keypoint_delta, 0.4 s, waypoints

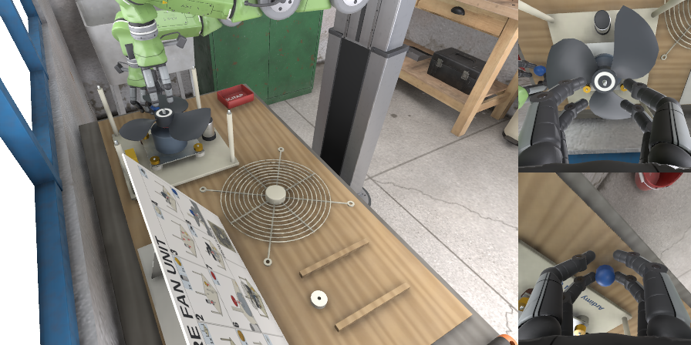R -360 586 927, 1 100 0, 31 0 95, 24, tips 18 -20 147, 18 20 147, -18 21 147, -18 -20 147. L -254 430 739, 1 100 0, 39 0 -92, 52, tips 18 34 146, 18 -34 147, -18 -34 147, -18 33 147. Base. Camera 630, 0 69 72, 100 -1 0

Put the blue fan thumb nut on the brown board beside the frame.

R502519499492501480505501521t500488500i500512500m500502497r500497497 L498528500498499504501499495t500500500i500500500m500500500r500500500 B500500500
